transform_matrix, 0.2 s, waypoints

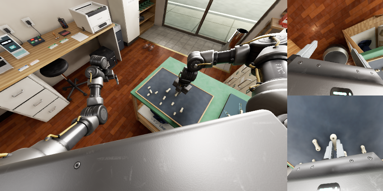R 440 -339 49, 0 0 -100, -85 -52 0, 10. L 614 154 70, 0 0 -100, 0 -100 0, 110. Base. Camera 117 -13 662, 50 -10 -86, -20 -98 0
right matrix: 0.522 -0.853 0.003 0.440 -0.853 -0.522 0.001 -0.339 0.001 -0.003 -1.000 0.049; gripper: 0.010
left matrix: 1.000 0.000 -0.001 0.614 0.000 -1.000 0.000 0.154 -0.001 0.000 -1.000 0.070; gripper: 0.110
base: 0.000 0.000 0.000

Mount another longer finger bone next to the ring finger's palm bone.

right matrix: 0.308 -0.951 0.003 0.417 -0.951 -0.308 0.000 -0.373 0.001 -0.002 -1.000 0.067; gripper: 0.000
left matrix: 1.000 0.000 0.000 0.614 0.000 -1.000 0.000 0.154 0.000 0.000 -1.000 0.070
